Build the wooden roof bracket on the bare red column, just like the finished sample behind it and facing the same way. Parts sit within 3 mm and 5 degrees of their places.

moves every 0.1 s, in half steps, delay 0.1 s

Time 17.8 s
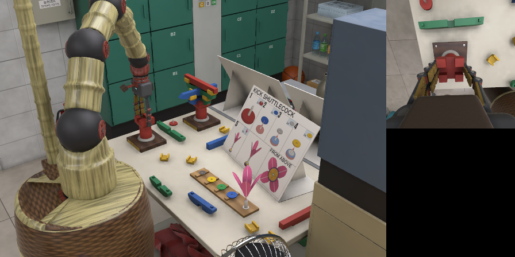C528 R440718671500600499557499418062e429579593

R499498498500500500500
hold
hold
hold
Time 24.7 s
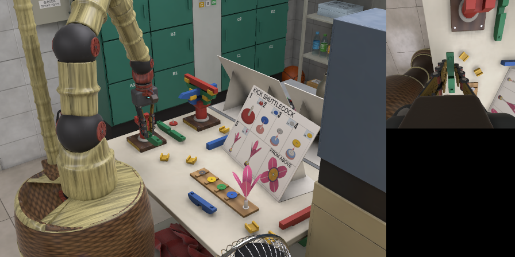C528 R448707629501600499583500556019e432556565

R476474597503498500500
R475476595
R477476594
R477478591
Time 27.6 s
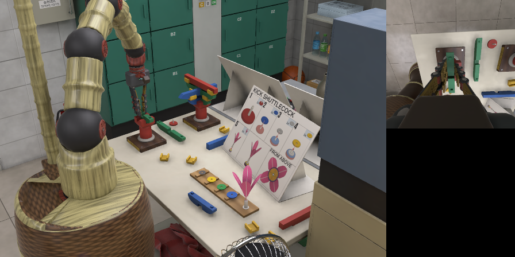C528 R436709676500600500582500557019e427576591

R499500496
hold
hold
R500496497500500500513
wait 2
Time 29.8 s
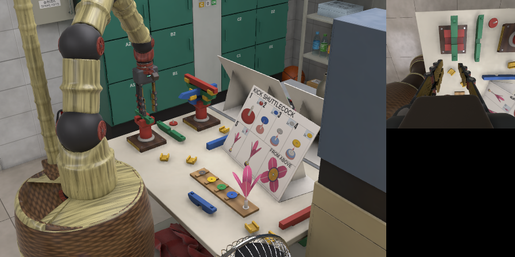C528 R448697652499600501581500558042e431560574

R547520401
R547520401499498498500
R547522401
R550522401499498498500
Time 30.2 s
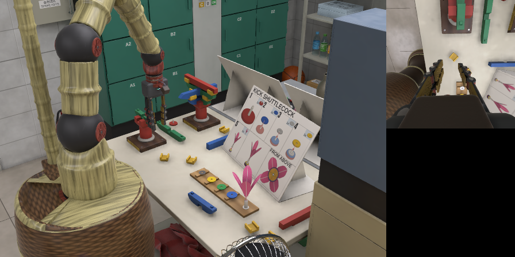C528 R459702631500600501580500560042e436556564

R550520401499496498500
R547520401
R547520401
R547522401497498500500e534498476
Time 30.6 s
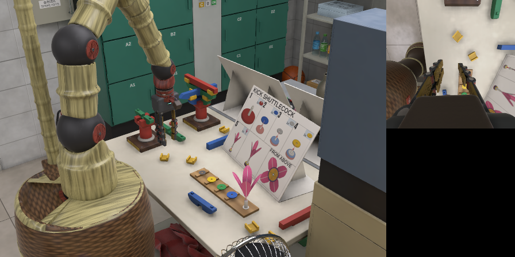C528 R470708609500600501579500561042e441553555

R548522402e536500477
R548522402499498498500
R548522402499498498500
R547524403499498498500
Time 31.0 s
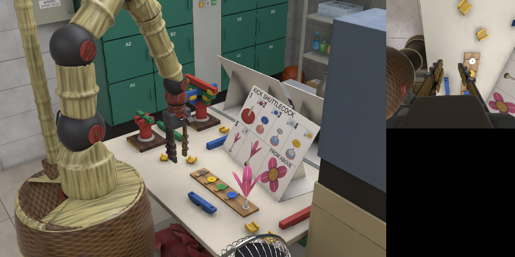C528 R481713588499600501578500562042e448553548

R546528406
R542530417
R535532430498498497500
R527530446
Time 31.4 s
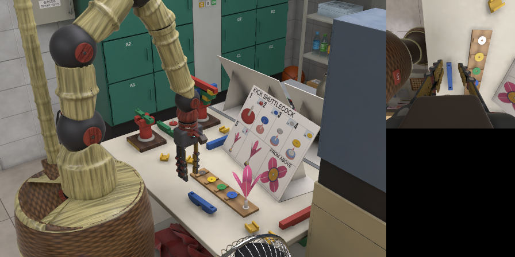C528 R490720569499600501578500563042e457555542

R518528461
R512522476
R507516489
R502510496
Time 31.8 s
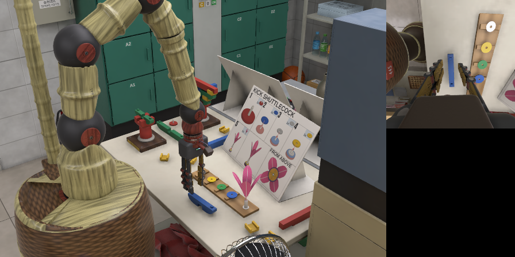C528 R494726562500600500577500564042e463559540

R499504496500500500500
R499500496
hold
hold
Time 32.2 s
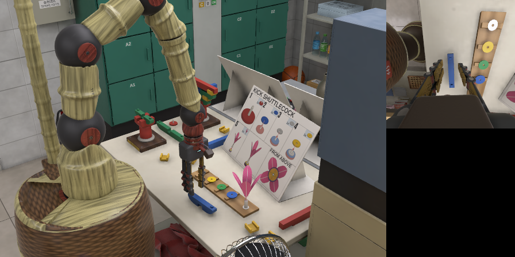C528 R494728562500600500577500564042e465560541

hold
R500510500
R499524498
R500532497
R500530497500500500486
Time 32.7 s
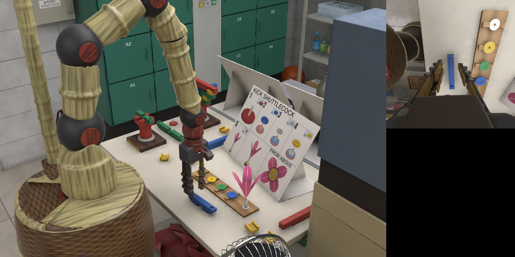C528 R494731562500600500577500564042e467563542

R499524498
R498518497
R500508497502500499500
hold
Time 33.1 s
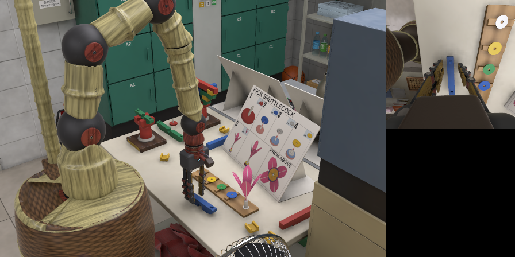C528 R494737562500600499577501564039e470567545

hold
R498496497500500500483
hold
hold
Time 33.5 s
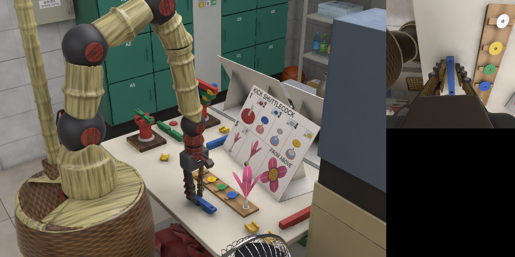C528 R494737562500600500577500564025e471568545

hold
hold
hold
hold
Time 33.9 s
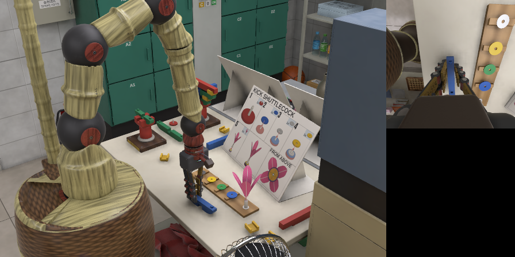C528 R494737562500600500577500564019e471568545

hold
R498484501
R498470504500502500500
R494456512500504500500
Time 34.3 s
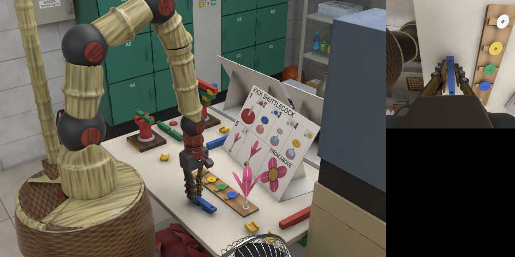C528 R494736562500600500577500564019e470567545

R487446523500508500500
R481436537500516500500
R478428553500522500500
R471430568501530502500
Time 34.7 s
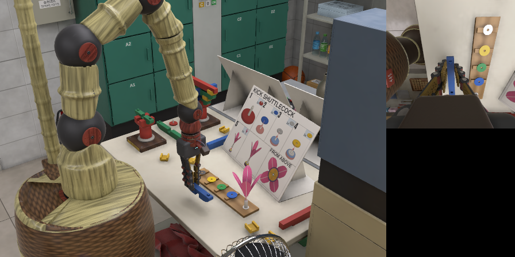C528 R492725568501600500581499558019e461559543

R467436578501536502500
R465444585501540502500
R463450589501544502500
R460454592502546503500
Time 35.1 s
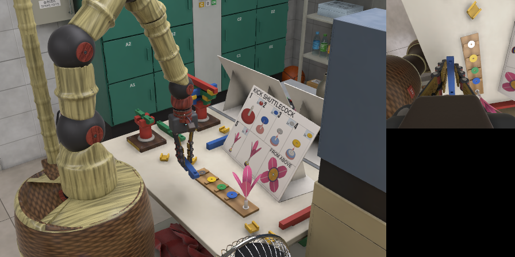C528 R485712584501600499594499535019e450552545

R458456593502546503500
R459460595501546502500
R459462595501546502500
R458466596501546502500
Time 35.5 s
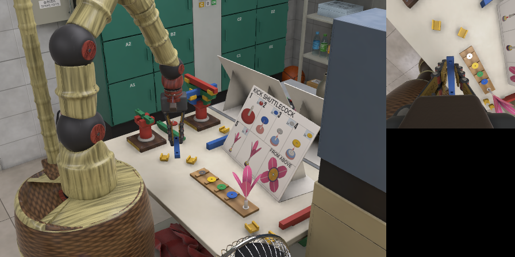C528 R476703605501600499600499501019e443550550

R459468597501546502500
R458474596501546502500
R457478599503546500500
R456482600503544500500
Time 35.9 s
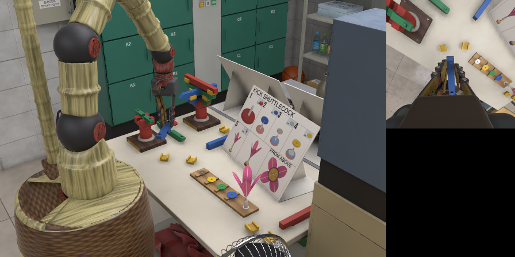C528 R467696626501600499594499467019e439552559

R456484600503544500500
R457488599503544500500
R457492599501542502500
R459498595501536502500
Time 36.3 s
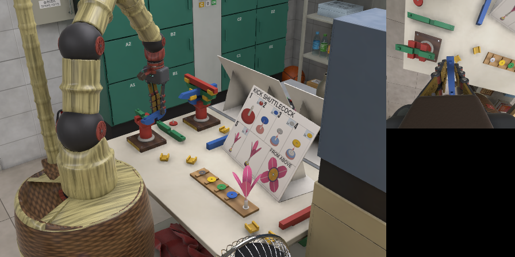C528 R458693649501600499578499438019e435558570

R462502588503530500500
R466508574503524500500
R472514559503518500500
R482516542503510500500
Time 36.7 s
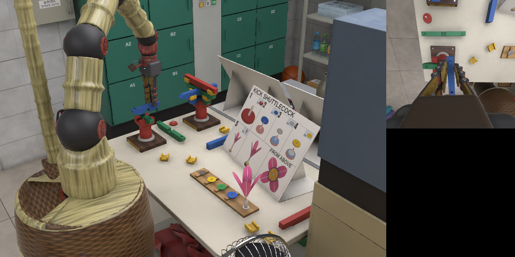C528 R450694669500600499561499421019e433566583

R488514527503504500500
R493512513
R497510502
R499506498
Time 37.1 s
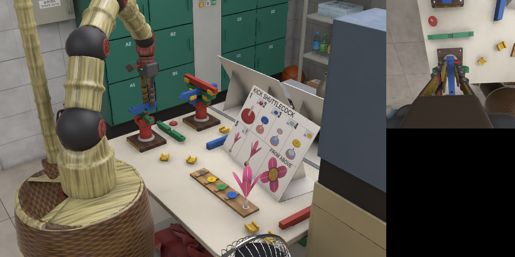C528 R447699676500600499557499418019e432572588

hold
hold
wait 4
R500500497
R500504497
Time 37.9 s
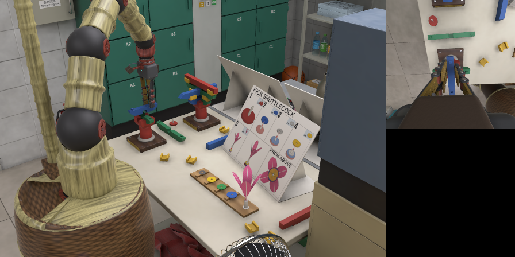C528 R447700676500600500557500418019e432572589

R500506497
R500506497
R499508496
R499508496
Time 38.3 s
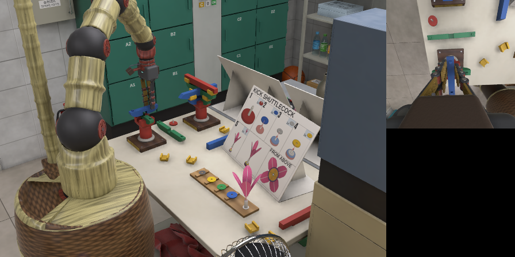C528 R447702676500600500557500418019e432573590

R498506497
R499506498
R499506498
R500506497
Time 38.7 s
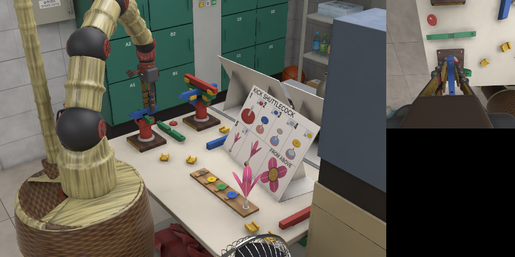C528 R447704676500600500557500418019e432575591

R499506496
R499506496
R499506496
R500506497
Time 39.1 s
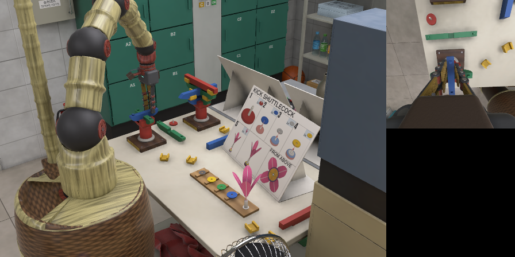C528 R447707676500600500557500418019e432576591

R499506498
R499506498
R498506497
R499502496
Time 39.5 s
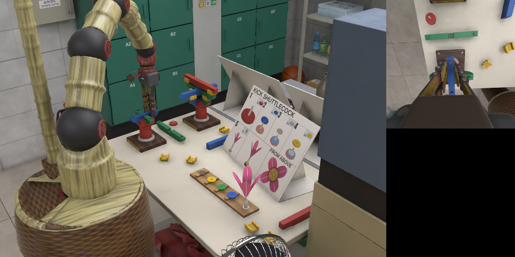C528 R447709676500600500557500418019e432577592

hold
hold
R500498497500502500513
hold
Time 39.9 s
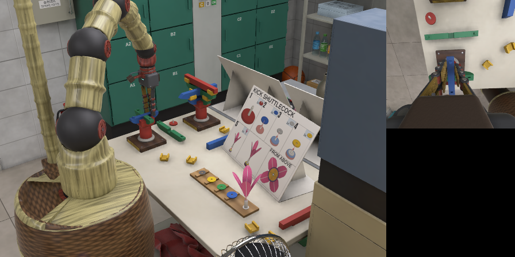C528 R447709676500600500557500418019e432577592

hold
hold
hold
R498496497
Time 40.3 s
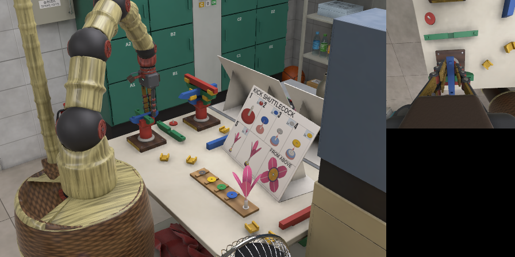C528 R447710676500600500556500417027e433578592

R498490497
R498480497
R499468496
R501460494
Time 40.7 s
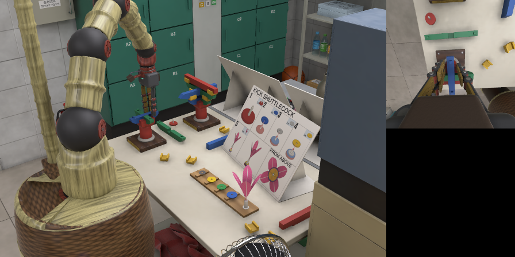C528 R447708676500600500557500418032e432577592

R503454488500496500524
R506452478500494500500
R512458463500490500500
R518466448500482500500
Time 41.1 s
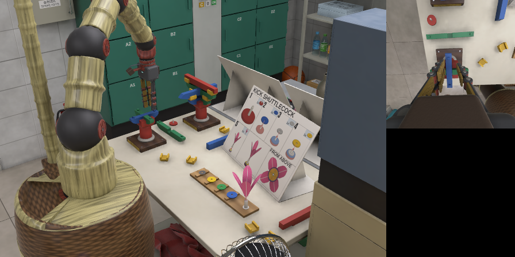C528 R448700674500600500558500419032e432571587

R523480434500474500500
R529492420500470500500
R530506411498464501500
R530518411497460500500
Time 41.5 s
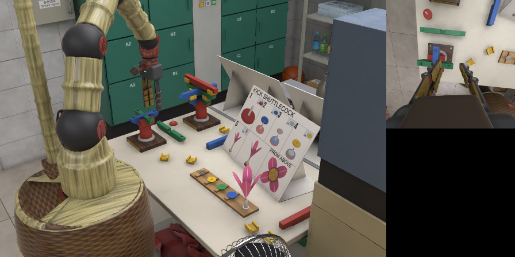C528 R453696660500600501572501431055e434563577

R529534417499460498500
R527546426499460498500
R521560438499460498500
R516572452500462500500
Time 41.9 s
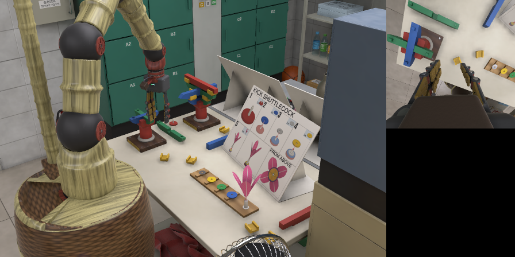C528 R459703643500600501590500456056e437560571

R510578464500466500500
R508576474499472498500
R504568482499480498500
R501552492502488499500
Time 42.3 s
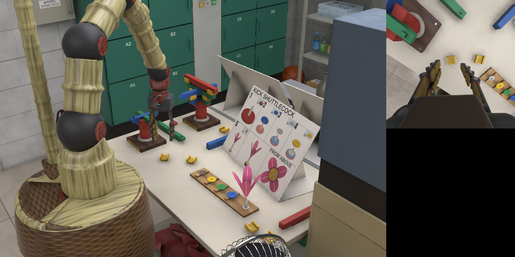C528 R462720635500600500598500480056e441567576

R499536493502492499500
R499522496
R499510498
R499502498
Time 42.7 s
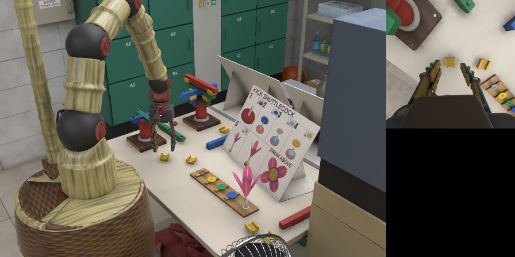C528 R462730634500600500599500487056e443573580

R500500497
hold
hold
hold
